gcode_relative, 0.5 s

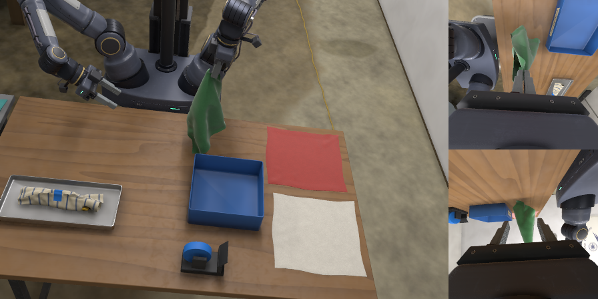R 356 -130 179, 0 82 -57, -100 0 0, 60. L 349 186 325, 0 -18 -98, 100 0 0, 3. Base. Camera 1541 139 1248, -68 7 -73, -3 99 12

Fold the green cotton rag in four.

T2 G91 G1 X15.3 Y-64.0 Z28.5 A-2.6 B-0.3 C0.0 S0.0
